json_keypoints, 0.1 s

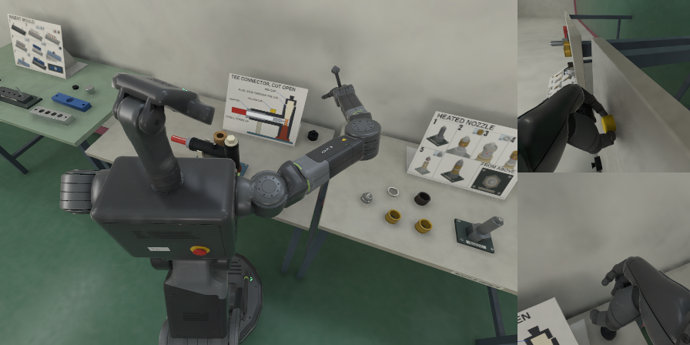R 668 -535 303, 60 40 -69, 55 -83 0, 29, tips 15 16 124, 15 77 126, 7 44 74, -10 40 66, -21 39 60. L 298 -310 15, 69 -34 -63, 44 90 0, 15, tips 15 -26 125, 15 -67 126, 6 -43 74, -9 -40 66, -22 -39 59. Base. Camera -331 -190 996, 61 -2 -79, 0 -100 3
{"right": {"points": [596.4, -582.5, 386.7, 654.7, -514.1, 303.4, 682.0, -555.2, 303.4], "thumb": [14.7, 16.1, 124.5], "index": [15.2, 77.1, 125.6], "middle": [6.7, 43.7, 73.7], "ring": [-9.7, 39.9, 66.1], "little": [-21.4, 39.3, 59.5]}, "left": {"points": [214.6, -268.8, 91.2, 305.5, -294.2, 15.2, 290.3, -325.3, 15.2], "thumb": [15.1, -25.6, 124.5], "index": [15.1, -66.9, 125.5], "middle": [6.3, -43.5, 74.0], "ring": [-9.5, -40.1, 65.8], "little": [-21.5, -38.8, 59.4]}, "base": [0.0, 0.0, 0.000]}

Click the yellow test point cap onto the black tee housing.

{"right": {"points": [596.4, -582.6, 386.5, 654.7, -514.2, 303.2, 682.0, -555.4, 303.3], "thumb": [14.7, 15.6, 124.0], "index": [14.9, 77.7, 125.5], "middle": [6.7, 43.7, 73.8], "ring": [-9.8, 40.1, 65.6], "little": [-20.8, 39.0, 59.0]}, "left": {"points": [214.8, -268.8, 92.1, 302.6, -300.7, 16.0, 293.7, -318.9, 16.1], "thumb": [17.7, -55.3, 114.1], "index": [19.7, -38.9, 114.1], "middle": [6.3, -43.5, 71.5], "ring": [-9.5, -40.1, 63.4], "little": [-20.5, -39.7, 57.5]}}
